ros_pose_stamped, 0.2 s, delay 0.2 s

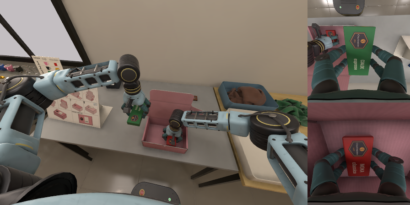R 430 -44 820, 0 0 -100, 0 100 0, 54, tips 19 -36 131, 19 34 131, -19 34 131, -19 -36 131. L 408 143 1078, 0 -1 -100, 0 100 -1, 50, tips 19 34 131, 19 -33 131, -19 -33 131, -19 33 131. Base. Camera 132 15 1479, 65 12 -75, 19 -98 0
right_pose: {position: {x: 0.4304, y: -0.0436, z: 0.8199}, orientation: {x: 0.001, y: -1.000, z: -0.001, w: 0.001}}
right_gripper: {position: 0.0543}
right_thumb: {thumb_x: 0.0186, thumb_y: -0.0363, thumb_z: 0.1309}
right_index: {index_x: 0.0186, index_y: 0.0342, index_z: 0.1308}
right_middle: {middle_x: -0.0186, middle_y: 0.0344, middle_z: 0.1309}
right_ring: {ring_x: -0.0186, ring_y: -0.0361, ring_z: 0.1308}
left_pose: {position: {x: 0.4075, y: 0.1433, z: 1.0783}, orientation: {x: 0.001, y: 1.000, z: -0.003, w: 0.000}}
left_gripper: {position: 0.0501}
left_thumb: {thumb_x: 0.0187, thumb_y: 0.0336, thumb_z: 0.1306}
left_index: {index_x: 0.0186, index_y: -0.0327, index_z: 0.1310}
left_middle: {middle_x: -0.0186, middle_y: -0.0331, middle_z: 0.1310}
left_ring: {ring_x: -0.0186, ring_y: 0.0333, ring_z: 0.1309}
base: {forward: 0.0000, left: 0.0000, turn_left: 0.000}

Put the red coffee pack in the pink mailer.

right_pose: {position: {x: 0.4301, y: -0.0438, z: 0.8214}, orientation: {x: 0.001, y: -1.000, z: -0.001, w: 0.001}}
right_gripper: {position: 0.0697}
right_thumb: {thumb_x: 0.0186, thumb_y: -0.0432, thumb_z: 0.1308}
right_index: {index_x: 0.0186, index_y: 0.0429, index_z: 0.1309}
right_middle: {middle_x: -0.0186, middle_y: 0.0430, middle_z: 0.1310}
right_ring: {ring_x: -0.0186, ring_y: -0.0430, ring_z: 0.1309}
left_pose: {position: {x: 0.3237, y: 0.1610, z: 1.0230}, orientation: {x: -0.003, y: 1.000, z: -0.004, w: -0.002}}
left_gripper: {position: 0.0353}
left_thumb: {thumb_x: 0.0187, thumb_y: 0.0258, thumb_z: 0.1292}
left_index: {index_x: 0.0186, index_y: -0.0193, index_z: 0.1282}
left_middle: {middle_x: -0.0186, middle_y: -0.0195, middle_z: 0.1284}
left_ring: {ring_x: -0.0186, ring_y: 0.0206, ring_z: 0.1284}
base: {forward: 0.0002, left: 0.0002, turn_left: 0.000}
